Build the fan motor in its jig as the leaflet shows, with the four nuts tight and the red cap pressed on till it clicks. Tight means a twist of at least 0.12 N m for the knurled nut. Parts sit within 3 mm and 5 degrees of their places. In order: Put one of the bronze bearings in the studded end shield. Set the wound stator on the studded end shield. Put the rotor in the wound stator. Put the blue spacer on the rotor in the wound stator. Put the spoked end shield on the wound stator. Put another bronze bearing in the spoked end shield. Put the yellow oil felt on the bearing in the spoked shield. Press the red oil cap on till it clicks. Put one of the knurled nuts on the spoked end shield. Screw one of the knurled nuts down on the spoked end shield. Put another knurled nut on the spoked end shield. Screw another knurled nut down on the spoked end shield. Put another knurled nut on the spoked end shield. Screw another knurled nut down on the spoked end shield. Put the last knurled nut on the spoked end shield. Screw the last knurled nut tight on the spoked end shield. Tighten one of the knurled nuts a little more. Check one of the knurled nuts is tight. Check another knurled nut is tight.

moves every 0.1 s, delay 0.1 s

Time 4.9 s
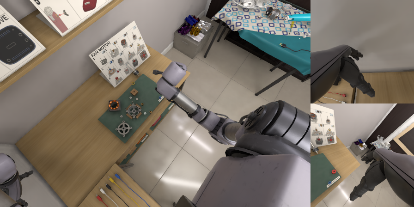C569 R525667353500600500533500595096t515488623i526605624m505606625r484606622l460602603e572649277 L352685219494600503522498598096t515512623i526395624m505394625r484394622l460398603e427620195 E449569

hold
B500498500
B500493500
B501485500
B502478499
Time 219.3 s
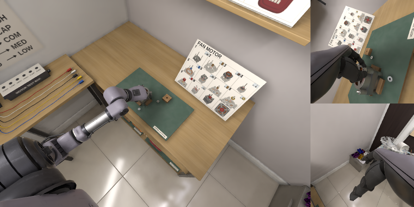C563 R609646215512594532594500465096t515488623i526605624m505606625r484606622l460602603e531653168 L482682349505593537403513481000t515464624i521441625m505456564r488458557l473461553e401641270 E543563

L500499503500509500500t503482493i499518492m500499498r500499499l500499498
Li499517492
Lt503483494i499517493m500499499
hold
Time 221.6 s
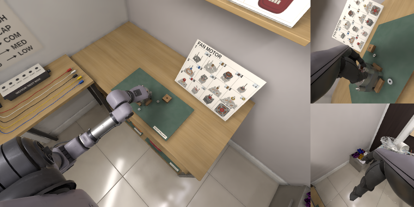C563 R609646216512594532594500465096t515488623i526605624m505606625r484606622l460602603e531653168 L482682350496593537410513459004t515467624i522440625m505456574r489460566l473462559e409647262 E543563

Lt504474489i498525487l500500497
L500500500501501500500i498524488m500500497r500500497
L499500501501506500500m500500497r500500497l500500498
L499499502500511500500i498523489m500500497l500500498
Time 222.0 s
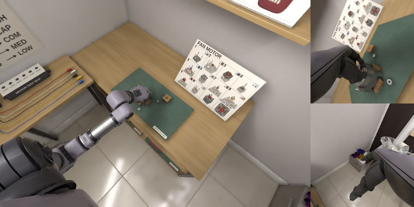C563 R609646215512594532594500465096t515488623i526605624m505606625r484606622l460602603e531653168 L482682349498593538408513462000t513465623i521443624m505456570r489460562l473462556e408646263 E543563

L499499502500513500500m500500497r500500497l500500498
L499499502500514500500m500500497l500500498
L499499502500514500500m500500497r500499497l500499498
L499499502500513500500
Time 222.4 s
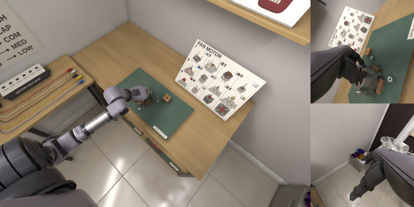C563 R609646215512594532594500465096t515488623i526605624m505606625r484606622l460602603e531653168 L482682349504593537403513479000t514465623i521442624m505456567r489460559l473462554e403643268 E543563

L500499502500509500500m500500497r500499498l500499498
hold
hold
Lt502482493i498518492m500499499r500499499l500499499
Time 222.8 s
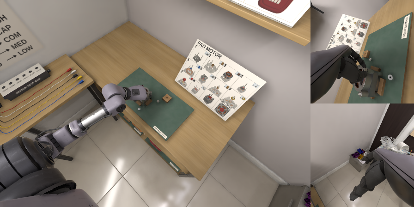C563 R609646215512594532594500465096t515488623i526605624m505606625r484606622l460602603e531653168 L482682349508593537401513489000t515464623i521442625m505456563r488459557l473461552e399639273 E543563

Lt501494498i500506498m500500501r500499500l500499500
Lt500501500i500499500r500500501l500500501
Lr500501501
hold
L500500501t500500499i500499500
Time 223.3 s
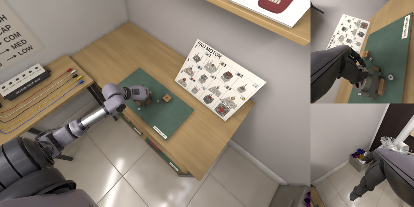C563 R609646216512594532594500465096t515488623i526605624m505606625r484606622l460602603e531653168 L482682350508593537401513489004t515467623i522440625m505456564r488459557l473461553e399639273 E543563

Lt500501500i500498500
Lt499502500
L501500500500497500500
L501500500500482500500t500501500
L502501499500470500500t500501501i500500501m500500510r500501509l500502507
L502501498500477500500t501498501i500503500
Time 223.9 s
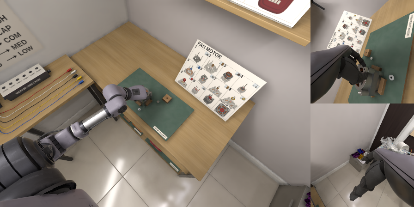C563 R609646216512594532594500465096t515488623i526605624m505606625r484606622l460602603e531653168 L482682350504593537403513478007t515469623i522438625m505456564r488459557l473461553e402642269 E543563

L501500499t500497501m500500508
Lt500496500i499505500
Lt500501500
Lt501490497i499510496m500500499r500500499l500500499
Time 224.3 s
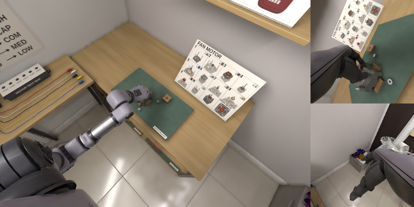C563 R609646216512594532594500465096t515488623i526605624m505606625r484606622l460602603e531653168 L482682350496593537410513459004t515467624i522440626m505457574r489460566l473463559e410647262 E543563

Lt502478492i498521490m500500497r500500497l500500498
Lt504468485i498528484l500500497
L499500500500501500500t505470486i498527485m500500497r500500497
L499499500500506500500t506470487i498528485m500500497r500500497l500500498
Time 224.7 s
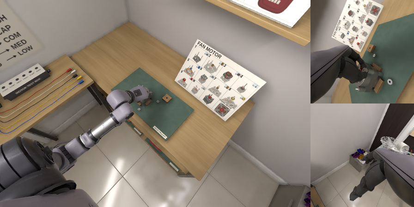C563 R609646216512594532594500465096t515488623i526605624m505606625r484606622l460602603e531653168 L482682350496593537410513459001t513465624i521442625m505456572r489460564l473463558e410647262 E543563

L499499501500511500500m500500497l500500498
L499499501500513500500m500500497r500500497l500500498
L499499502501514500500
L499499503501514500500m500500497r500499497l500499498
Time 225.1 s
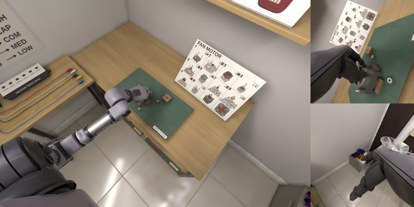C563 R609646215512594532594500465096t515488623i526605624m505606625r484606622l460602603e531653168 L482682349502593537404513474000t513465624i521443625m505456568r489460560l473463555e403643268 E543563

L499499503500513500500
L500499502500509500500m500500497r500499498l500499498
hold
Lm500499498r500499498l500499499
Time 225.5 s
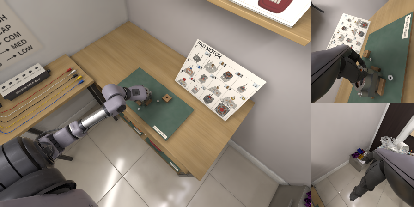C563 R609646216512594532594500465096t515488623i526605624m505606625r484606622l460602603e531653168 L482682349508593537401513489000t514465624i521443625m505456565r488459557l473462552e399640272 E543563

hold
Lt504477491i498522490
Lt501492498i499508497r500500501
Lt500501500i500499500m500501501r500501501l500501500
hold
L500500502
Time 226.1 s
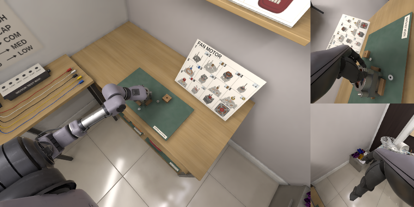C563 R609646216512594532594500465096t515488623i526605624m505606625r484606622l460602603e531653168 L482682350508593537401513489003t514467624i522441625m505456564r488458557l473461552e399639273 E543563

Lt500500499i500500499
Lt499502500i500498500
Lt499504500i500496500
hold
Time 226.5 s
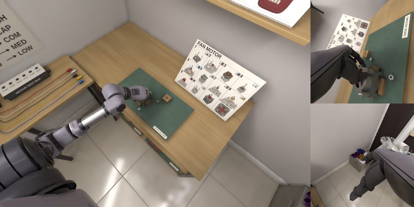C563 R609646216512594532594500465096t515488623i526605624m505606625r484606622l460602603e531653168 L482682350508592537401513489007t514469624i522438625m505456564r488459557l473462552e399639273 E543563

Lt500503500i500498500m500500502r500500502l500500502
L500500499500497500500t501501500m500500506r500501505l500501504
L501500499500483500500m500500506r500501506l500501505
L502500499500470500500t501498500m500500508r500501507l500500506
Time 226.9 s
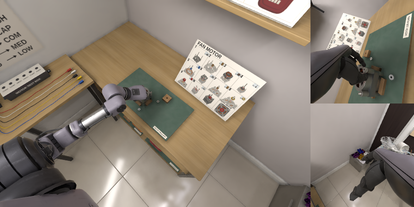C563 R609646216511594532594500465096t515488623i526605624m505606625r484606622l460602603e532653168 L482682350504593538403513478010t514472624i522436625m505457569r489460561l473463556e402642269 E543563

L503500499500477500500t501496500i500503500
hold
Lt500497500i499504500
Lt500502500i500504500
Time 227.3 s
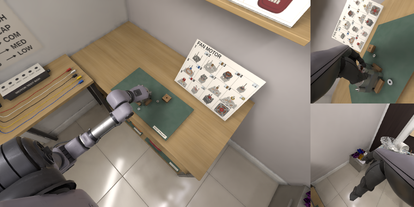C563 R609646216512594532594500465096t515488623i526605624m505606625r484606622l460602603e531653168 L482682350496593538410513459005t515468624i522439625m505457574r489460566l473462560e410647262 E543563

Li500502500
Lt501491498i499509497m500500498r500500499l500500499
Lt502480494i499516493m500500497r500500497l500500497
Lt502479493i499518492m500500497
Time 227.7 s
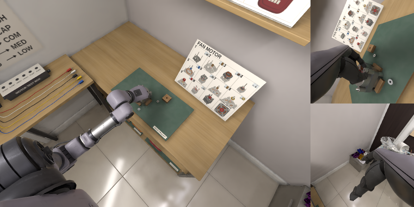C563 R609646216512594532594500465096t515488623i526605624m505606625r484606622l460602603e531653168 L482682350496593538410513459003t515467624i521442625m505457573r489460565l473462559e410647262 E543563

Lt502487496i499513495m500500497r500500497
Lm500500497r500500497l500500498
L499500500500506500500i499513494m500500497l500500498
L499500500500511500500m500500497r500500497l500500498
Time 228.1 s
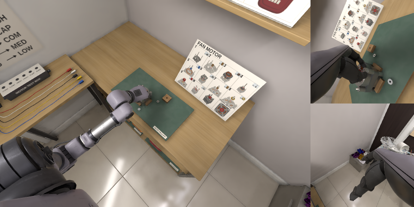C563 R609646216512594532594500465096t515488623i526605624m505606625r484606622l460602603e531653168 L482682350497593538408513462002t514466624i521442625m505456569r489460561l473462556e408646263 E543563

L499500500500513500500m500500497r500499497l500500498
L499500500500514500500t503484494i499516493m500500497l500499498
L499500500499514500500t503480492i499519491m500500497r500499498l500499498
L499500500499513499500t503479492i498521490m500500497r500499498l500499498
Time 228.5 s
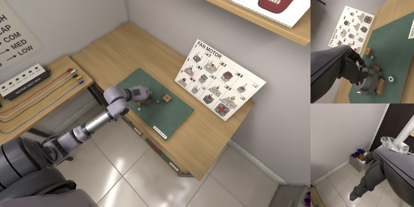C563 R609646216512594532594500465096t515488623i526605624m505606625r484606622l460602603e531653168 L482682350505593537403512481002t515466623i521442624m505456565r488459558l473461553e401642270 E543563

L499499501500508499500t503477490i498523488m500499498l500499498
Lt504474489i498526487r500499499
Lt504474488i498527485m500499499r500499499l500499499
Li498527486
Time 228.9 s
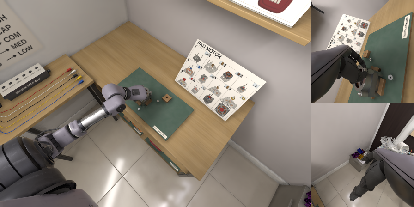C563 R609646215512594532594500465096t515488623i526605624m505606625r484606622l460602603e531653168 L482682350508593537402513488001t515465623i521443624m505455563r488457555l472460551e399639273 E543563

Lt503480492i498520490
L501499502t501493498i499507497
Lt500501500i500499500m500500501r500500501
hold
Lt500501500
Li500500499
Lt500501500i500499500
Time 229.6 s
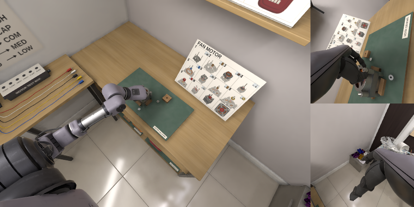C563 R609646216512594532594500465096t515488623i526605624m505606625r484606622l460602603e531653168 L482682350508593537402513488006t515468624i522440624m505455563r488457556l472460551e399639273 E543563

Li500498500
hold
Lt500500499
Li500501500
L500499500t500502500i500499500
L500489500
L499478502498499500500r500501500l500501501
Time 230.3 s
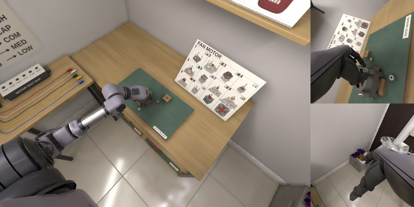C563 R609646216512594532594500465096t515488623i526605624m505606625r484606622l460602603e531653168 L482680350508593537402513488008t515470623i522438624m505455563r488457556l472460551e398639273 E543563

L497470509493494501500t500502501i500498501m500501505r500502504l500501504
L496466516489489501500t500502501i500497501m500500506r500501505l500501504
L495467519488488500500t500502501m500500506r500501505l500501505
L494471521487488499500i500498500m500500505r500501505l500501504
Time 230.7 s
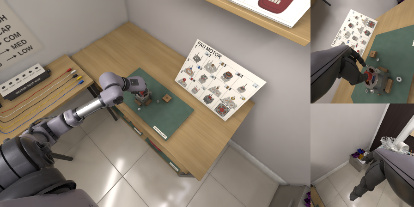C563 R609646216512594532594500465096t515488623i526605624m505606625r484606622l460602603e531653168 L481666355503597524404510474012t515472624i522435625m505456569r489459561l473461555e394630286 E543563

L492478526487487499500m500501505r500501505l500501504
L490485531487487499500
L489493534487488498500
L487498536488488497500
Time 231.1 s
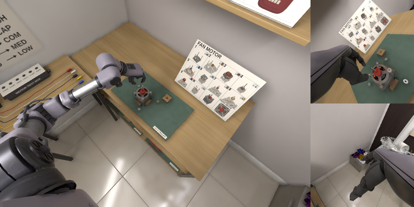C563 R609646216512594532594500465096t515488623i526605624m505606625r484606622l460602603e531653168 L476660367503600505411505454013t515473624i522434625m505457574r489460566l473462559e395622299 E543563

L487504535488487496500
L489510532488487496500
L491518526488487496500
L493524521489487495500
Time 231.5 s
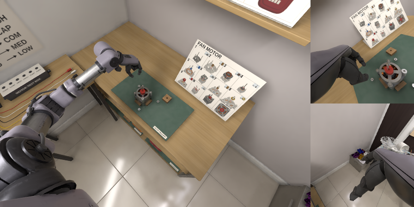C563 R609646216512594532594500465096t515488623i526605624m505606625r484606622l460602603e531653168 L472662379509599489420501440013t515473624i522434625m505457574r489460566l473462559e400621304 E543563

L494531516489488494500
L494536512490488494500
L495538511490487493500
L495539511490487493500
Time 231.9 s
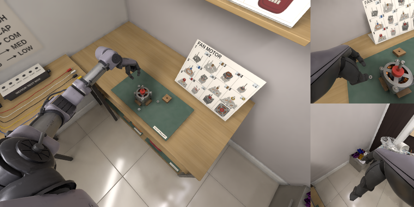C563 R609646216512594532594500465096t515488623i526605624m505606625r484606622l460602603e531653168 L470678386524594474435495424013t515473624i522434625m505457574r489460566l473462559e412626306 E543563

L495539511489487494500
L496535509490489494500
L497523505494493496500
L498508502
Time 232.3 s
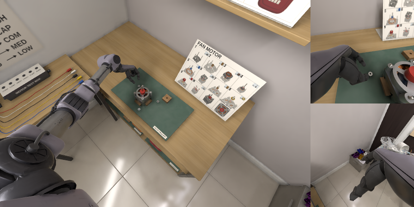C563 R609646216512594532594500465096t515488623i526605624m505606625r484606622l460602603e531653168 L469692389537586465446489416013t515473624i522434625m505457574r489460566l473462559e422626310 E543563

hold
L500500500
L501501499
L504508497
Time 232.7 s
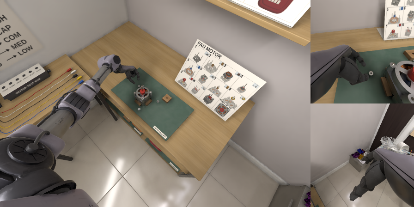C563 R609646216512594532594500465096t515488623i526605624m505606625r484606622l460602603e531653168 L468693389536587466446489416013t515473624i522434625m505457574r489460566l473462559e422626310 E543563

L507515495
L508517494
L506514495
L504510496
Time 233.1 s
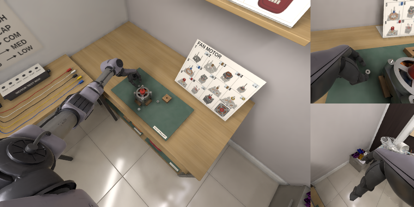C563 R609646216512594532594500465096t515488623i526605624m505606625r484606622l460602603e531653168 L471699387536587466447489416013t515473624i522434625m505457574r489460566l473462559e426628309 E543563

L503508497
L502506498
hold
hold
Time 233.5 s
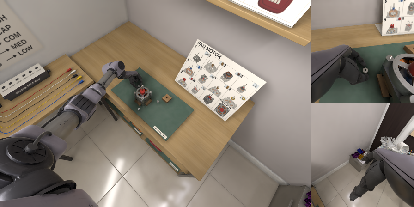C563 R609646216512594532594500465096t515488623i526605624m505606625r484606622l460602603e531653168 L472702386536587466446489416012t515473624i522434625m505457574r489460566l473462559e428629308 E543563

L500500500
Lt500497500
Lt500494500i499504500
hold
Lt500495500
L500499500t500495500i499504500
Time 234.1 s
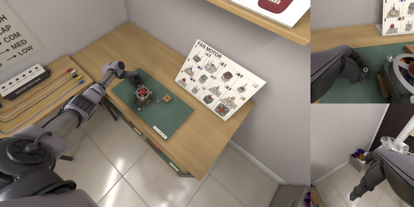C563 R609646216512594532594500465096t515488623i526605624m505606625r484606622l460602603e531653168 L472702386536587466446489416006t515468625i522438625m505457574r489460566l473462559e428629308 E543563

L500495500t500495500
L500489500t500498500i500501500
L500481500t501495498i500504498m500500499r500500499
L500477500t501494498i499506498m500500497r500500497l500500497
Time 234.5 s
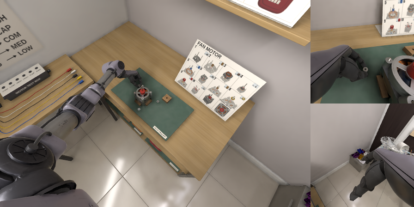C563 R609646216512594532594500465096t515488623i526605624m505606625r484606622l460602603e531653168 L472698386536587466447489416003t514466625i522439626m505457574r489460566l473462559e424629307 E543563

L500484500t501493498i499507498
Lm500500497r500500497
Lm500500497r500500497l500500498
Lm500500497l500500498
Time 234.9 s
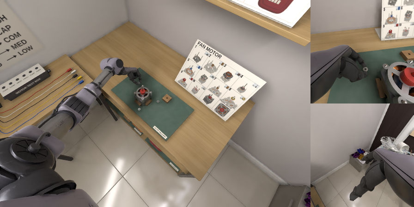C563 R609646216512594532594500465096t515488623i526605624m505606625r484606622l460602603e531653168 L472693386536587466447489416001t514465624i522440625m505457571r489460563l473462556e421629306 E543563

L500497500500499500500
L501482498500498500500t502494498m500500498r500499498l500499499
L501466497500497500500
L501459496500496500500
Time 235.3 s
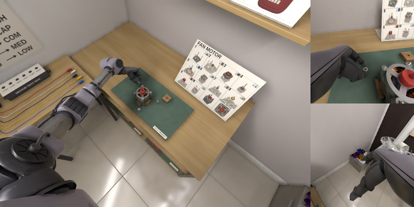C563 R609646216512594532594500465096t515488623i526605624m505606625r484606622l460602603e531653168 L473687386537587467448489415001t514464624i522440625m505456567r489459560l473462554e415628305 E543563

L503461493500496500500
L508474483499497499500
L513487474499497499500
L509496481
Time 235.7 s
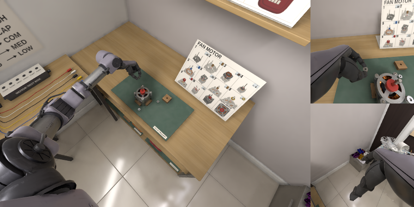C563 R609646216511594532594500465096t515488623i526605624m505606625r484606622l460602603e531653168 L475673380539587469454489412001t514464624i522440625m505456567r488459559l473461554e405627301 E543563

hold
L501499501
hold
L501502499
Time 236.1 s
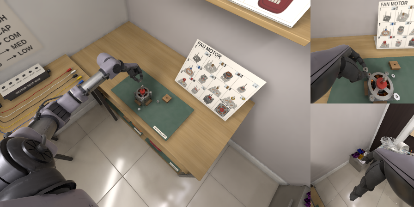C563 R609646216512594532594500465096t515488623i526605624m505606625r484606622l460602603e531653168 L477673377539587469454489412001t514464624i522440625m505456567r488459559l473461554e404627300 E543563

L503508497
L505513496
L506515495
L505514495
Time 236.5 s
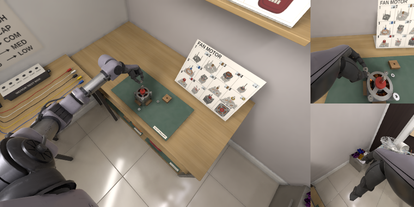C563 R609646216512594532594500465096t515488623i526605624m505606625r484606622l460602603e531653168 L478676376539587469454489412001t514464624i522440625m505456567r488459559l473461554e406629299 E543563

L502512498
L501510499
L500506500
hold
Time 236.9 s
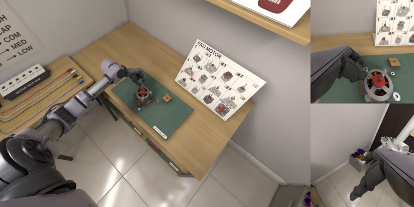C563 R609646216512594532594500465096t515488623i526605624m505606625r484606622l460602603e531653168 L479682375539587469454489412001t514465624i522440625m505456567r488459559l473461554e409632297 E543563

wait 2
Lt501497499i500503499
Lt501500500i500501500
Lt500501500i500499500
hold
Lt500501500i500499500
Lt500501500i500499500
Lt500503500i500497500
Lt500502500i500498500
Lt500503500i500499500m500500503r500501503l500501502
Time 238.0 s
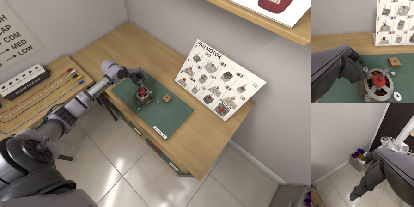C563 R609646216512594532594500465096t515488623i526605624m505606625r484606622l460602603e531653168 L479682375539587469454489412006t514468624i522436626m505456567r488459559l473461554e409632297 E543563

Lt501502500i500501500m500500505r500501505l500501504
Lm500500505r500501505l500501504
Lm500500504r500500504l500500503
hold
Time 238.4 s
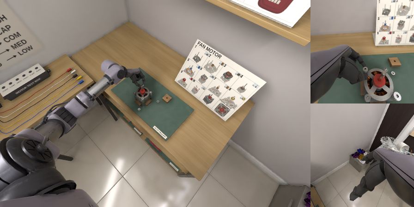C563 R609646216512594532594500465096t515488623i526605624m505606625r484606622l460602603e531653168 L479682375539587469454489412008t515470624i522437626m505457572r489460564l473462558e409632297 E543563

Ll500500501
Lm500500501
L502499500502501504500t500501500i500499500
L505499500504502511500
L506499500506501515500t500501500
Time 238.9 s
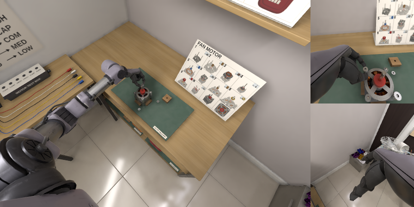C563 R609646216512594532594500465096t515488623i526605624m505606625r484606622l460602603e531653168 L479682375537588470454489412009t515470624i522437626m505457574r489460566l473462559e410633297 E543563

L505499499509500514500
L503499498512500513500
L501499497513500512500
L502499497513500512500
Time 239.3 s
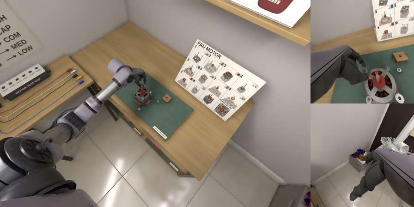C563 R609646216512594532594500465096t515488623i526605624m505606625r484606622l460602603e531653168 L481681375515598484456492411010t515471624i522436626m505457574r489460566l473462559e419640291 E543563

L503499498512500512500
L502500498509500510500
L501502499505500505500
L500503500
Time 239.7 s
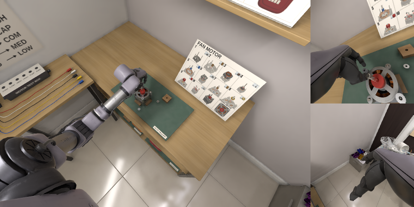C563 R609646216512594532594500465096t515488623i526605624m505606625r484606622l460602603e531653168 L481681375500600499456500410010t515471624i522436626m505457574r489460566l473462559e425644286 E543563

L499503500
L500502500
hold
hold
